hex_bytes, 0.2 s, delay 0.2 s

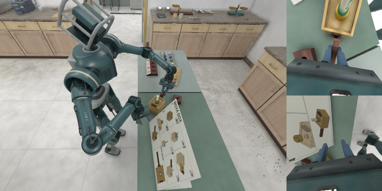R 28 786 482, 31 95 -3, -92 30 -24, 44. L 187 809 762, -18 95 -26, -80 1 59, 18. Base. Camera 894, 2 74 67, 100 -2 0

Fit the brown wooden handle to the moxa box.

80080080080080080098884380082F88B816824E7B800800800
